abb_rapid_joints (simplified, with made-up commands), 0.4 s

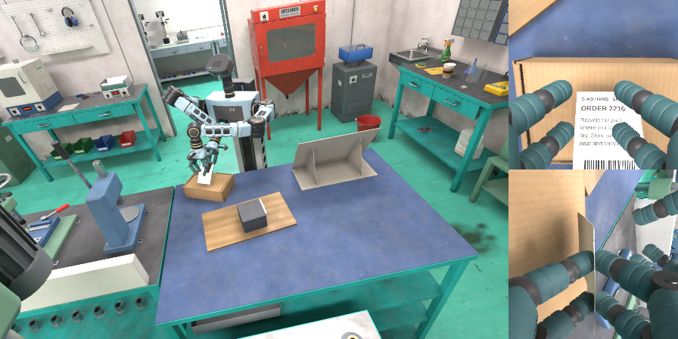R joints 130 2 -123 126 -128 76 -47, 467 6 150, 87 2 -50, 50 2 87, 0, tips 18 -4 129, 19 6 130, -19 6 131, -19 -5 130. L joints 96 13 -81 73 -96 97 -29, 553 26 172, 17 1 -99, 2 -100 0, 29, tips 18 23 131, 19 -23 131, -19 -23 131, -19 23 131. Torso joints 672. Base. Camera 1442 748 936, -73 -35 -58, -34 93 -13
T_ROB_R: MoveAbsJ [130.1,2.4,-123.4,125.8,-128.0,76.1,-46.7], v10, fine, tool0;
T_ROB_R: g_MoveTo 0.0;
T_ROB_R: Set_thumb [18.5,-4.4,129.4];
T_ROB_R: Set_index [18.6,6.4,130.1];
T_ROB_R: Set_middle [-18.6,6.1,130.7];
T_ROB_R: Set_ring [-18.6,-4.6,130.2];
T_ROB_L: MoveAbsJ [95.6,12.9,-81.4,72.8,-96.3,96.5,-29.4], v10, fine, tool0;
T_ROB_L: g_MoveTo 29.2;
T_ROB_L: Set_thumb [18.4,22.5,130.8];
T_ROB_L: Set_index [18.6,-22.9,130.6];
T_ROB_L: Set_middle [-18.6,-23.0,131.2];
T_ROB_L: Set_ring [-18.6,23.1,130.8];
Set_torso [672.4];
Set_base [0.0,0.0,0.0];

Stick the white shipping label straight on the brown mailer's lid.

T_ROB_R: MoveAbsJ [130.1,2.4,-123.5,125.8,-128.0,76.0,-46.8], v10, fine, tool0;
T_ROB_R: g_MoveTo 0.3;
T_ROB_R: Set_thumb [18.4,8.4,122.6];
T_ROB_R: Set_index [18.6,-15.7,116.6];
T_ROB_R: Set_middle [-18.6,-17.9,114.7];
T_ROB_R: Set_ring [-18.6,17.3,116.8];
T_ROB_L: MoveAbsJ [95.8,9.6,-81.7,69.8,-96.7,96.0,-29.1], v50, fine, tool0;
T_ROB_L: Set_thumb [18.4,22.6,130.8];
T_ROB_L: Set_index [18.6,-23.0,130.5];
T_ROB_L: Set_middle [-18.6,-22.6,131.2];
T_ROB_L: Set_ring [-18.6,22.7,130.9];
Set_base [0.1,0.0,0.0];
